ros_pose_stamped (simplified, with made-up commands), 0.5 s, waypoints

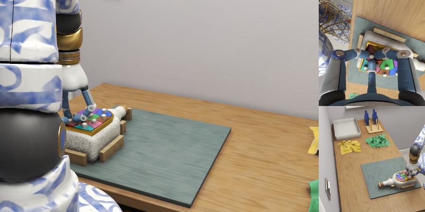R 297 281 98, -1 -1 -100, 98 20 -1, 13, tips 0 -15 132, 12 7 132, -12 7 132. Base. Camera -115 -420 456, 67 65 -36, 71 -70 5
pose: {position: {x: 0.2968, y: 0.2815, z: 0.0976}, orientation: {x: -0.631, y: -0.775, z: 0.005, w: 0.001}}
gripper: {position: 0.0130}
thumb: {thumb_x: 0.0000, thumb_y: -0.0149, thumb_z: 0.1321}
index: {index_x: 0.0124, index_y: 0.0071, index_z: 0.1320}
middle: {middle_x: -0.0123, middle_y: 0.0073, middle_z: 0.1320}
base: {forward: 0.0000, left: 0.0000, turn_left: 0.000}

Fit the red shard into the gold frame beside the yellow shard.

pose: {position: {x: 0.2963, y: 0.2811, z: 0.1199}, orientation: {x: -0.626, y: -0.780, z: 0.005, w: 0.001}}
gripper: {position: 0.0154}
thumb: {thumb_x: 0.0000, thumb_y: -0.0154, thumb_z: 0.1320}
index: {index_x: 0.0141, index_y: 0.0077, index_z: 0.1330}
middle: {middle_x: -0.0128, middle_y: 0.0074, middle_z: 0.1320}
base: {forward: 0.0009, left: -0.0007, turn_left: 0.000}
